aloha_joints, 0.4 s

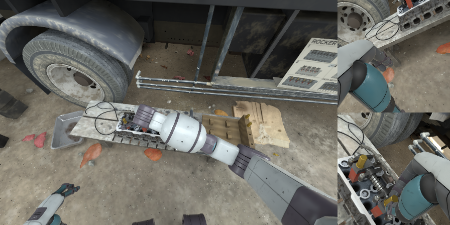R joints 67 18 -60 106 7 -80 50, 664 106 522, 0 -1 -100, 97 23 0, 2, tips 22 42 153, 25 73 154, 9 56 87. L joints -28 31 25 135 30 -37 10, 282 423 493, 0 0 -100, -100 0 0, 119, tips 21 13 152, 30 -130 154, 6 -130 154. Torso joints 253. Base. Head -6 55. Camera 257 -7 1189, 57 -6 -82, -10 -100 0
[-0.494, 0.536, 0.432, 2.354, 0.528, -0.650, 0.175, 1.00, 0.021, 0.013, 0.152, 0.030, -0.130, 0.154, 0.006, -0.130, 0.154, 1.177, 0.307, -1.054, 1.843, 0.114, -1.403, 0.880, 0.02, 0.022, 0.042, 0.153, 0.025, 0.073, 0.154, 0.009, 0.056, 0.087, 0.253, 0.000, 0.000, 0.000, -0.100, 0.965]

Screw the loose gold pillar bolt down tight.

[-0.495, 0.536, 0.432, 2.354, 0.528, -0.650, 0.175, 1.00, 0.021, 0.013, 0.152, 0.030, -0.130, 0.154, 0.006, -0.130, 0.154, 1.178, 0.306, -1.054, 1.843, 0.115, -1.405, 0.880, 0.05, 0.016, 0.040, 0.152, 0.031, 0.076, 0.153, 0.009, 0.056, 0.086, 0.253, 0.000, 0.000, 0.000, -0.100, 0.965]
